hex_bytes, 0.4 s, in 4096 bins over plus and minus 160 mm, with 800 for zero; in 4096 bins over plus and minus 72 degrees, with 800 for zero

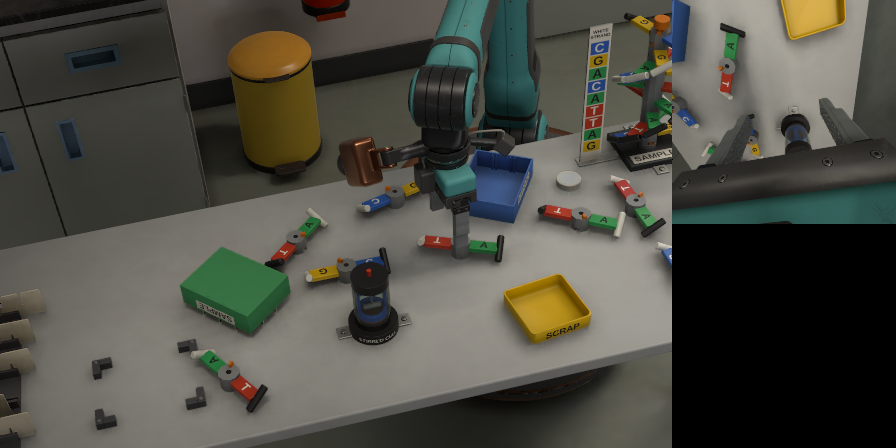R 76 1076 1235, 1 100 0, 30 0 -95, 84. Camera 1253, -6 65 76, 100 9 0

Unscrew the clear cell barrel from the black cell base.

39E8E489A80080B9CD3C8
